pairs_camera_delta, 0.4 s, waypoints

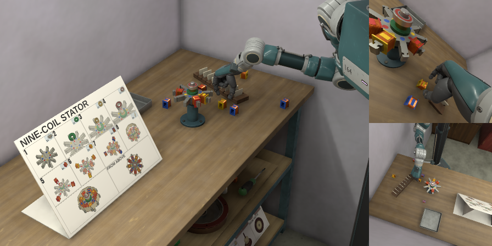R 145 -106 1962, 1 83 55, -81 -31 50, 21, tips 15 22 124, 15 72 126, 6 44 74, -10 41 66, -22 39 59. Base. Camera 1858, -1 -83 -55

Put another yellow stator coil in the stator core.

position x=+1 y=+21 z=+14 rotation rx=+0.0 ry=+0.4 rz=-0.1 grip=-8 thumb thumb_x=+0 thumb_y=+5 thumb_z=+0 index index_x=+0 index_y=-8 index_z=+0 middle middle_x=+0 middle_y=+0 middle_z=+0 ring ring_x=+0 ring_y=+0 ring_z=+0 little little_x=+1 little_y=+0 little_z=-1 | base forward=+0 left=+0 turn_left=+0.0
